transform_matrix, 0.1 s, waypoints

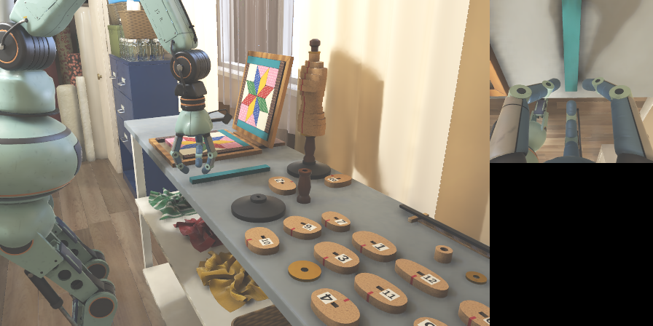R 331 -305 44, 1 0 -100, -51 -86 0, 40, tips 0 -28 147, 24 14 146, -24 14 147. Base. Camera 22 -1235 394, 41 85 -33, 90 -43 -1
matrix: 0.861 -0.509 0.006 0.331 -0.509 -0.861 0.001 -0.305 0.005 -0.004 -1.000 0.044; gripper: 0.040; thumb: 0.000 -0.028 0.147; index: 0.024 0.014 0.146; middle: -0.024 0.014 0.147
base: 0.000 0.000 0.000

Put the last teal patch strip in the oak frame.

matrix: 0.861 -0.509 0.006 0.331 -0.509 -0.861 0.000 -0.305 0.005 -0.003 -1.000 0.032; middle: -0.024 0.014 0.146
